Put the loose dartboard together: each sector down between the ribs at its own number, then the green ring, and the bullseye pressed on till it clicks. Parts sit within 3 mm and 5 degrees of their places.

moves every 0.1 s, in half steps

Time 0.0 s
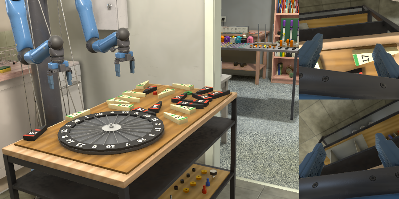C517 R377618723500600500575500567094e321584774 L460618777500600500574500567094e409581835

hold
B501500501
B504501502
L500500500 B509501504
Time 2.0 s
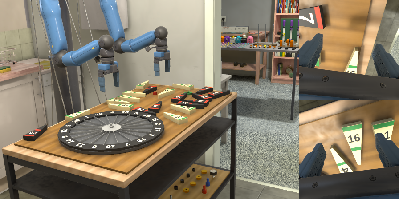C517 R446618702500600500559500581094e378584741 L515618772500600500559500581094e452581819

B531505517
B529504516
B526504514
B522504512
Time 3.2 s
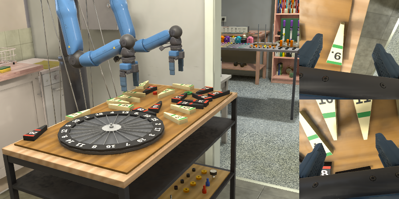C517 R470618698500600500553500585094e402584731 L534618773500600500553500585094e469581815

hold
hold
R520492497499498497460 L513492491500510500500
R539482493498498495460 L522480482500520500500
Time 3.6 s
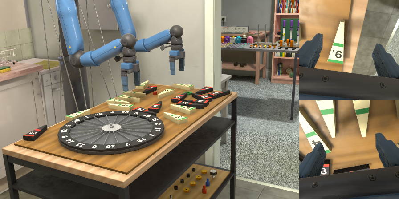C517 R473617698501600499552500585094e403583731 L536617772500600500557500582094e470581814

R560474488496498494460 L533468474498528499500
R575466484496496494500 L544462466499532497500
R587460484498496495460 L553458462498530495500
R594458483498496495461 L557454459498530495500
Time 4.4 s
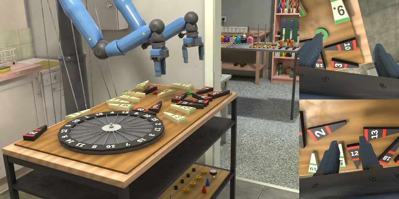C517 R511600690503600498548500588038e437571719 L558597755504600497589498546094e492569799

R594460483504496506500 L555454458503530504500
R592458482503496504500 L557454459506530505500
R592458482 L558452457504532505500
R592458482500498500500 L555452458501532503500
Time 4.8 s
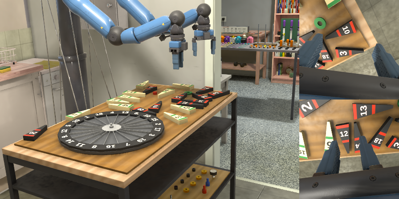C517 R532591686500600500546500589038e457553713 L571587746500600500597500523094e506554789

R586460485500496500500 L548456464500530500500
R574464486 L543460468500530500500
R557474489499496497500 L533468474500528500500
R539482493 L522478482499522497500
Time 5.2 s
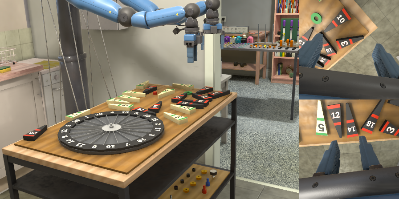C517 R547584683499600500543500590038e471530709 L580580739499600500600501501094e515538783

R520492497 L511490492499512497500
L503496499500504500500
hold
hold
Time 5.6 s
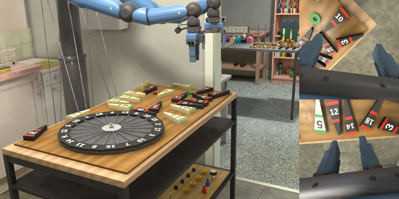C517 R549584683500600500543500590038e473525709 L581579738500600500600500497094e516536782

hold
hold
R500502500 L500502500
R500510500e500508500 L498510499e500512500
R498520499e500522500 L498520499e500526500
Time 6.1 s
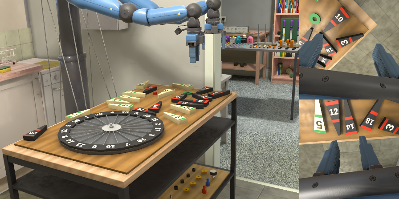C517 R549586683500600500543500590038e473526709 L581581738500600500600500497094e516537782

R498530499e500534500 L499532502e500536500
R500540500e500538500 L500540500e499540502
R500550500e500538500 L500550500e499544502
R500548500e500538500 L500548500e499544502
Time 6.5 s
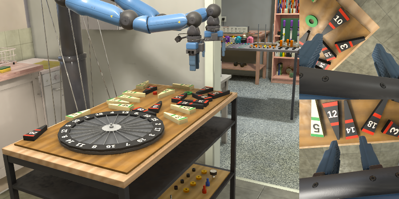C517 R549596683500600500543500590038e473534709 L581591738500600500600500497094e516546782

R500540500e500540500 L500540500e500542500
R499538502e500542500 L500536500e500542500
R499542502e500542500 L499542502e500544500
R499542502e500540500 L499542502e499544502
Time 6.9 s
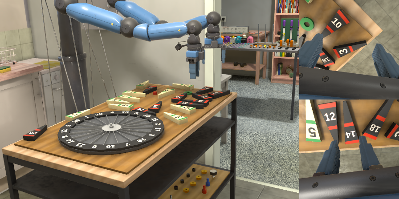C517 R549605683500600500543500590038e473543709 L581600739500600500600500497094e516555782

R500538500e500538500 L500538500e500542500
R500538500e500540500 L500538500e500542500
R498538499e500542500 L498540499e500542500
R498538499e500540500 L498538499e500542500
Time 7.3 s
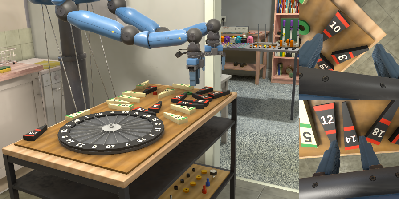C517 R549614683500600500543500590038e473553709 L581609738500600500600500497094e516564782

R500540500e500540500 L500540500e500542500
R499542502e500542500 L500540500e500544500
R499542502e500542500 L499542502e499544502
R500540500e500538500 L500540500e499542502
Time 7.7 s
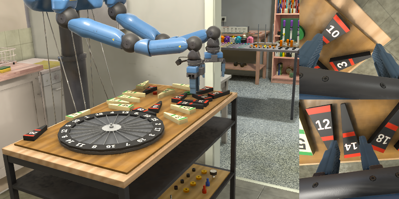C517 R549623683500600500543500590038e473562709 L581619738500600500600500497094e516574782

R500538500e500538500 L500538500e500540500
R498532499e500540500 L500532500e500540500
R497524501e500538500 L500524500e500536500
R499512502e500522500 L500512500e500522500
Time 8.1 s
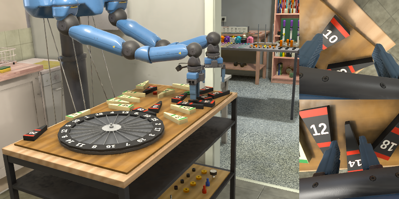C517 R549630683500600500543500590038e473571709 L581625738500600500600500497094e516582782

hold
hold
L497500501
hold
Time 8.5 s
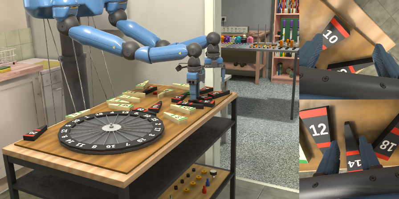C517 R549630683500600500543500590038e473572709 L581625738500600500600500497094e516582782

hold
R509500496
R516500495499498497500
R519498494496498494500
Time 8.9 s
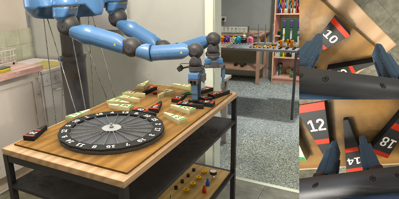C517 R551630682502600499542500591038e475567708 L581625738500600500600500497094e516583782

R518500496497500492500
hold
R503500499499500497500
hold
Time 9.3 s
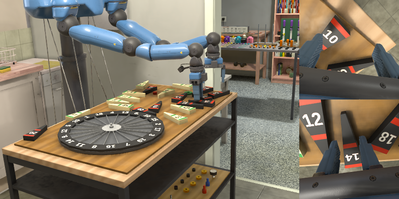C517 R553630682505600498542500591038e475567708 L581625738500600500600500497094e516583782

R500500500
hold
R500502500
R500516500499500497500
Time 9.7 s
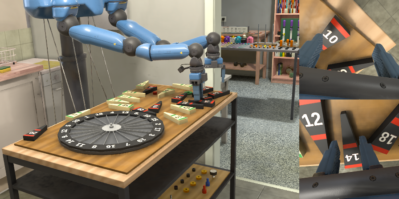C517 R554631682505600498542500591038e475567708 L581625738500600500600500497094e516583782

R498528499
R498526499
R500514500
R500506500
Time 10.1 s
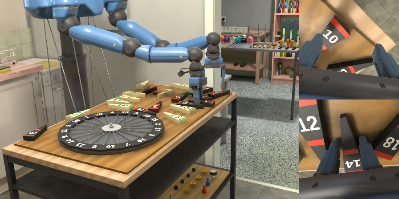C517 R553636681506600498542499591038e474568708 L581625738500600500600500497094e516583782

hold
hold
R499500502501500498485
hold
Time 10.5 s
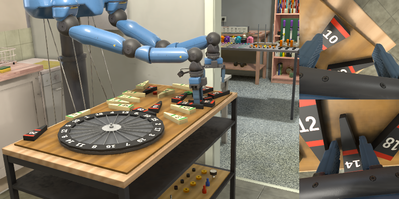C517 R553636682507600498542499591038e474569708 L581625738500600500600500497094e516583782

hold
hold
hold
hold
R498494499 L500498500500502500500
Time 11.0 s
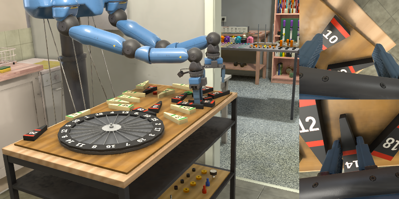C517 R553636682507600498542499591029e474569708 L581625738500600500600500497094e516583782

R498470499500500500490 L501498498500512500500
R496446498500502500500 L504500497500522500500
R484434487500512500500 L505500496498526499500
R466438474500524500500 L506498496498526499500
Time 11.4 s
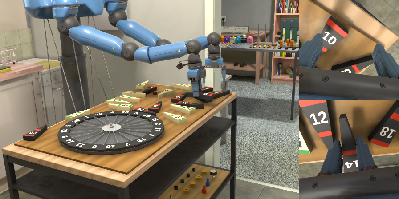C517 R551624679507600497548499588028e472573708 L582626738500600500598500481094e516581782

R447464459501532503500 L505498496500526500500
R434490449503534504500 L505498494500526500500
R427502440504536502500 L506498492500526500500
R424502437502536501500 L506498492500526500500
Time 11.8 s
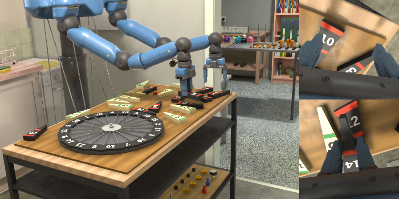C517 R536621668506600498570498572028e465584703 L583625736500600500592500461094e518578781

R427500436501536503500 L505498494501526498500
R433500434501534503500 L506500496501524498500
R441500427499534502500 L506500496500524500500
R445500423499536502500 L507498495500526500500
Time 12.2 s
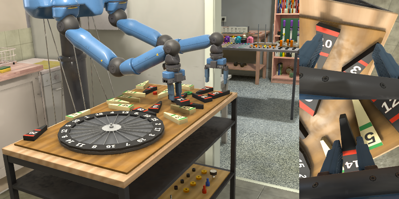C517 R522621652503600497586499550028e457589696 L585625735500600500583500444094e519575780

R445500418501536503500 L507500495500526500500
R442500419502534501500 L505500494500526500500
R437500421500534500500 L505498494498526499500
R433500423497534501500 L505498494498526499500
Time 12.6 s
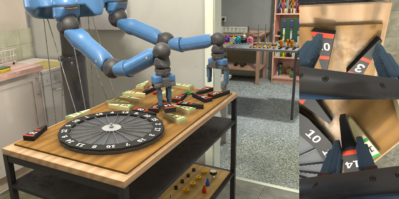C517 R509622634502600497597499525028e451589687 L586625734500600500570500428094e520571779

R429498423499536502500 L507498495500526500500
R427498427499536502500 L507498495500526500500
R424498430499534502500 L505498496500526500500
R420500432499534502500 L504500497500524500500
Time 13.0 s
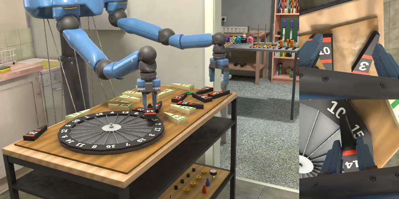C517 R492622618500600496600500498028e444588679 L587625733500600500554500416094e521566778

R417498433498534499500 L503500499500514500500
R415498437498534499500
R413498442499536502500
R411498446499536502500
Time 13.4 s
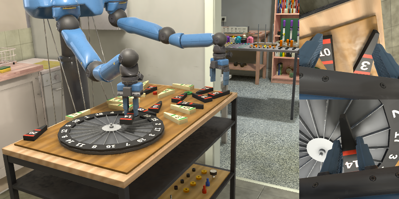C517 R473621604498600496596500471028e435588671 L588625732500600500551500414094e522564778

R412498448497534501500
R410498452497534501500
R410496456497536501500
R412498462497536501500
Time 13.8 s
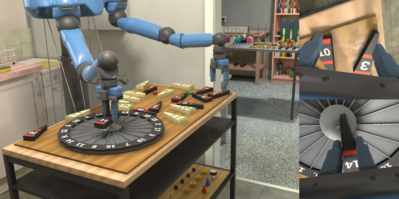C517 R453621594497600495584500446028e425588666 L588625732500600500551500414094e522564778

R416502471499534502500
R426508478499534502500
R447518480497530501500
R465524480498526499500
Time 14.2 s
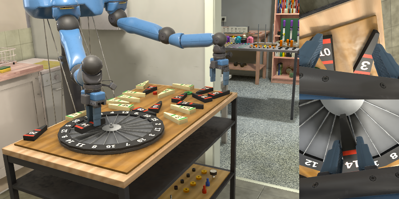C517 R439624588495600495568500427028e417589664 L588625732500600500551500414094e522564778

R483516489498516499500
hold
hold
hold
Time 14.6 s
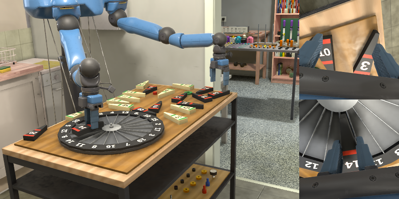C517 R437626587495600494565499424028e416589664 L588625732500600500551500414094e522564778

R500498500
hold
L498498499
L497498501
hold
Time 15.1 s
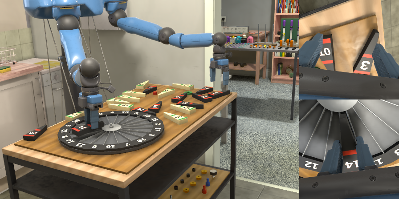C517 R437626587495600495565499424028e416589663 L588625732500600500551500414094e522565778

hold
hold
R498512499 L500498500
R496524498
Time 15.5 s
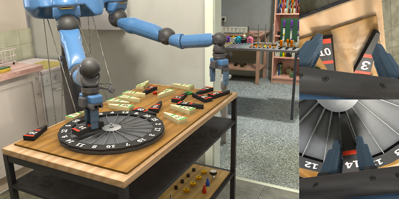C517 R437627587495600495565499424028e416589664 L587625733500600500551500414094e522565778

R497524501
R499520502
R500514500
R500508500500500500510
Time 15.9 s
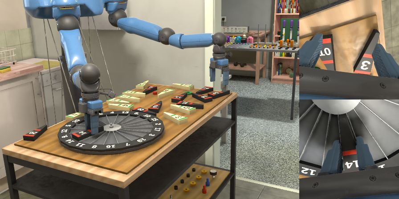C517 R437631587495600495565499424028e416591664 L587625732500600500551500414094e522565778

R500504500500500500507
hold
hold
R499494502
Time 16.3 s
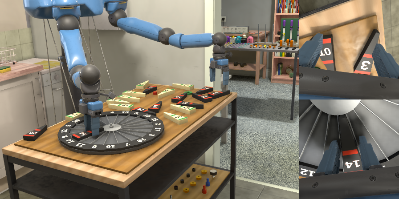C517 R437632587495600495565499424035e416591664 L587625732500600500551500414094e522565778

R499474502
R499456502
R500466500
hold
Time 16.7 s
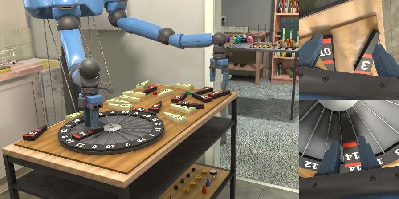C517 R437626587495600495565499424035e416589663 L587625733500600500551500414094e522565778

hold
hold
B500499500
B500491501
B501477502
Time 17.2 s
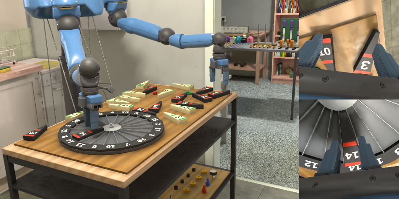C517 R437625587495600494565499424035e415589662 L587625732500600500551500414094e521565777

B502466503
B502463504
B502469503
B501483501
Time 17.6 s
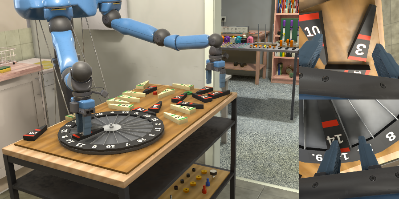C517 R431627572495600495566499425035e410589649 L580625719500600500552500414094e514565765

hold
hold
hold
hold
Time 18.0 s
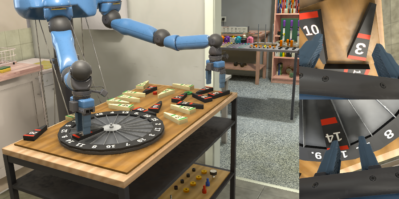C517 R432625574495600494566499425035e410589649 L581625721500600499552500414094e514565765

hold
hold
hold
hold
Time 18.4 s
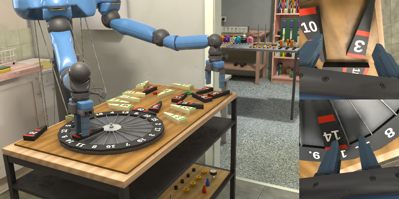C517 R430626572495600495566499425035e409589649 L580625719500600500551500414094e514565764

hold
R518498514500488500507 L504502502498500499460
R534500522502476501500 L504504493497500496460
R551502533504468502500 L506506492498500495460
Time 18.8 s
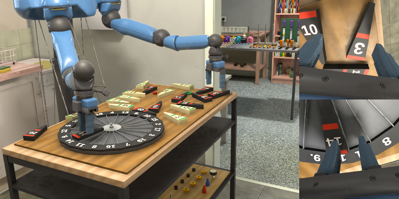C517 R435625575495600495572500431035e411590650 L581626719501600499552498414087e513565765

R567500541504464502500 L508506493498500495460
R581498544503464499500 L510506494496502495469
R589496545503464499500 L511504492496502495500
R590498548503462499500 L510504494496500494500
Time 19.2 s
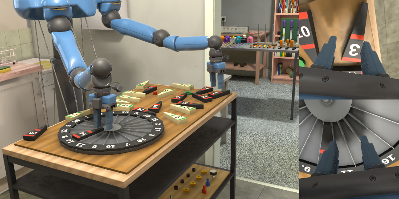C517 R452625585496600496589501454042e419591655 L583627718505600497551495414042e514565764

R590500548503462499500 L509504491495500493500
R586500551502464501500 L509508491496500494500
R585498554502464501500 L510506494496500494500
R582500560503464499500 L507508495
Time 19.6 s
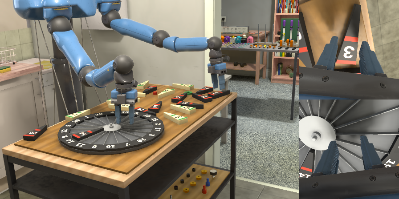C517 R472625596497600496598502481042e429591660 L585628716510599494550490414042e513567764

R582500564503464499500 L506510496497500496500
R578500567503464499500
R575500565503464499500
R576500563503464499500
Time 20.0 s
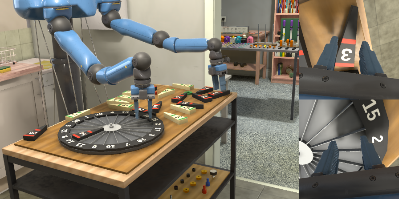C517 R489626610498600498600502509042e437590667 L586630715511599492550488414042e513567764

R578498562503462499500
R580498559503462499500
R582498555503464499500
R577504552501464498500
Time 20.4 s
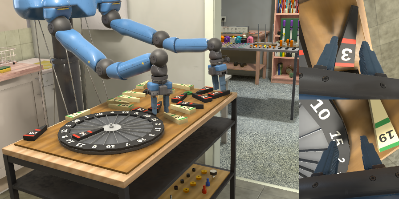C517 R507626623499600499593502537042e447585672 L586630715511599492550488414042e513567764

R567510545502464496500
R550516534501468498500
R535518524501474498500
R519514512501484498500
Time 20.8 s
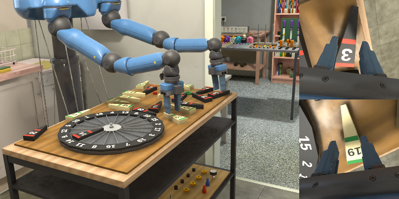C517 R519629632500600500581500559042e453579676 L586630715511599492550488414042e513567764

hold
hold
hold
hold
hold
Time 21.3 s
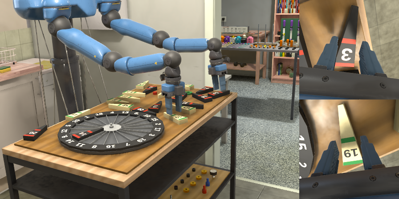C517 R520630632500600500579500561042e454578676 L586630715511599492550488414042e513567764

R498498499 L501500498
R496498498
hold
L498498499
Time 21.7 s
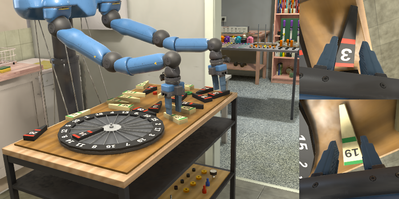C517 R520630631500600500579500561042e453579676 L586630715511599493550488414042e513566764

hold
hold
R499512502 L500512500499500497500
R499524502 L500526500497500496500
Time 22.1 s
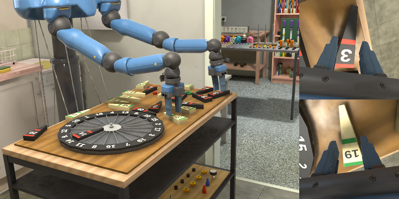C517 R520632632500600500579500561042e453579676 L586632715512599492550487414042e513568764

R500524500 L500526500
R500514500 L500514500
R500506500 L499506502
hold
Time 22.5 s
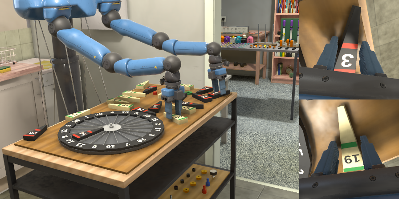C517 R520635632500600500579500561042e453579676 L586635715513599491550486415042e512569765

hold
R499498502500500500485 L500500500498500499486
hold
R500500500
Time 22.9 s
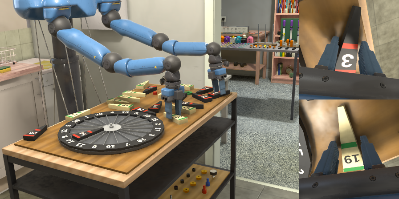C517 R520634632500600500579500561042e453580676 L586635715513599491550485415035e512570765

hold
hold
hold
R500494500 L498494499
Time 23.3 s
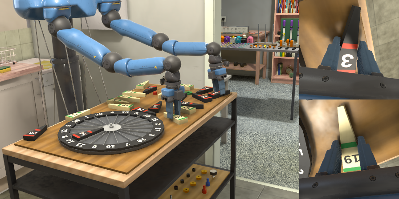C517 R520634632500600500579500561033e453579676 L586635715513599491550485415034e512570765

R500474500500500500492 L498472499500500500490
R497452501 L500448500
R497442501 L499436502
R497446501 L499440502
